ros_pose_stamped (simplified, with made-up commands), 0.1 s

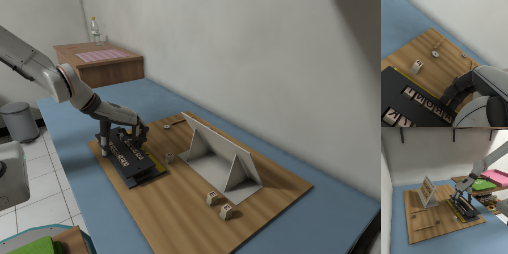R 487 -141 63, 0 0 -100, 100 2 0, 96, tips 21 2 180, 33 119 178, 9 119 178, -14 57 89, -30 57 80. Base. Camera 295 -808 511, 51 71 -49, 82 -58 0
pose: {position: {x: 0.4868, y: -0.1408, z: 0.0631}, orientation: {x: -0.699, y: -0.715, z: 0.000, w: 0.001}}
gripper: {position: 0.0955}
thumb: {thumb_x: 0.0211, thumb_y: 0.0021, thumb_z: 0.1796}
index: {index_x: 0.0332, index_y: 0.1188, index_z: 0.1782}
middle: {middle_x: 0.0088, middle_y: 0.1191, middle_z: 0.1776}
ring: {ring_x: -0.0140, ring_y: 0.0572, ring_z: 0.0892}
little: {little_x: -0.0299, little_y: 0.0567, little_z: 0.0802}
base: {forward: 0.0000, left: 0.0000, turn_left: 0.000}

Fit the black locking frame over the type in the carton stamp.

pose: {position: {x: 0.4890, y: -0.1405, z: 0.0638}, orientation: {x: -0.702, y: -0.712, z: 0.000, w: 0.001}}
gripper: {position: 0.0805}
thumb: {thumb_x: 0.0219, thumb_y: 0.0194, thumb_z: 0.1804}
index: {index_x: 0.0325, index_y: 0.1087, index_z: 0.1782}
middle: {middle_x: 0.0088, middle_y: 0.1101, middle_z: 0.1765}
ring: {ring_x: -0.0140, ring_y: 0.0582, ring_z: 0.0852}
little: {little_x: -0.0290, little_y: 0.0577, little_z: 0.0772}
